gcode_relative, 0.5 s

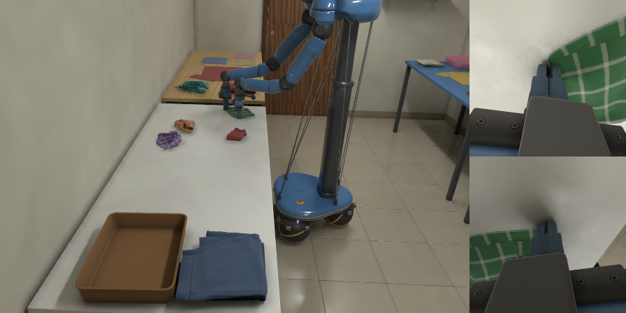R 603 -175 13, -1 0 -100, 41 -91 0, 2. L 508 -22 14, 0 0 -100, -13 -99 0, 6. Base. Camera 515 2390 950, 1 -89 -45, -100 -2 2

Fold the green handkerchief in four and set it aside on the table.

T1 G91 G1 X0.0 Y0.0 Z0.0 A0.0 B0.0 C0.0 S0.0
T2 G91 G1 X-0.2 Y-3.7 Z-0.5 A-0.2 B-0.2 C0.4 S0.8
